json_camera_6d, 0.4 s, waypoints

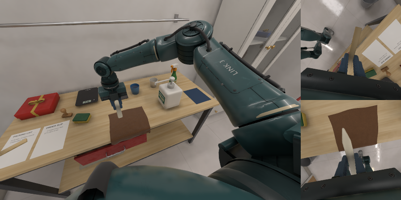R -167 33 512, 0 75 67, 92 -26 29, 21. L -467 166 286, 0 75 66, -74 -44 51, 15. Base. Head -22 42. Camera 1327, 0 -74 -67
{"right": {"position": [-0.167, 0.033, 0.512], "rotation": [-0.387, -0.614, 0.688, 0.922, -0.257, 0.288], "gripper": 0.021}, "left": {"position": [-0.467, 0.166, 0.286], "rotation": [-0.676, 0.488, -0.553, -0.737, -0.445, 0.509], "gripper": 0.015}, "base": [0.000, 0.000, 0.000], "head": [-0.383, 0.734]}

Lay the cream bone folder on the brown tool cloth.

{"right": {"position": [-0.167, 0.094, 0.567], "rotation": [-0.386, -0.614, 0.688, 0.922, -0.256, 0.289], "gripper": 0.016}, "left": {"position": [-0.467, 0.228, 0.341], "rotation": [-0.676, 0.488, -0.552, -0.737, -0.445, 0.508], "gripper": 0.010}, "base": [0.000, 0.000, 0.000], "head": [-0.383, 0.734]}
